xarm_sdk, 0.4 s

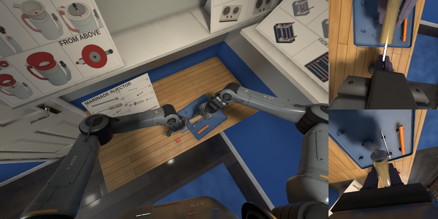R 411 -270 119, -10 31 -95, -95 -30 0, 32. L 376 -165 117, 12 -36 -93, -95 -31 0, 7. Base. Head -9 69. Camera 215 -8 874, 36 -5 -93, -15 -99 0
right.set_servo_cartesian([411.4, -270.3, 119.0, 179.8, 19.0, -72.8])
right.set_gripper_position(290)
left.set_servo_cartesian([375.8, -164.7, 116.8, 179.8, -22.1, -71.6])
left.set_gripper_position(65)
base.move(0.0, 0.0, 0.0)
head.move(-8.6, 68.9)

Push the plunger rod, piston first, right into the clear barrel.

right.set_servo_cartesian([410.1, -266.1, 119.3, 179.8, 19.5, -72.5])
right.set_gripper_position(0)
left.set_servo_cartesian([376.6, -166.7, 118.4, 179.8, -22.8, -71.5])
left.set_gripper_position(2)
base.move(0.0, 0.2, 0.0)
head.move(-8.5, 68.8)
